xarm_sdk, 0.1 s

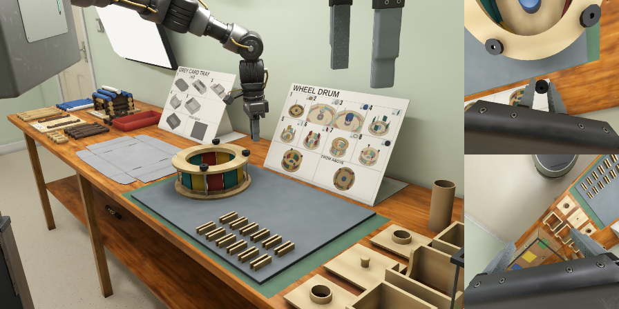R 539 -284 472, 0 0 -100, 0 100 0, 110. L 537 536 128, 1 0 -100, -6 100 0, 24. Base. Camera 358 -732 552, 7 93 -35, 99 -10 -6
right.set_servo_cartesian([539.4, -283.8, 471.9, 180.0, 0.0, 180.0])
right.set_gripper_position(850)
left.set_servo_cartesian([537.0, 535.8, 127.9, 179.9, 0.3, -176.4])
left.set_gripper_position(184)
base.move(0.0, 0.0, 0.0)

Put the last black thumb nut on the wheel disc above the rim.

right.set_servo_cartesian([539.7, -284.2, 471.6, 180.0, 0.0, 180.0])
left.set_servo_cartesian([501.4, 529.7, 154.1, 179.9, -0.3, -169.6])
left.set_gripper_position(0)
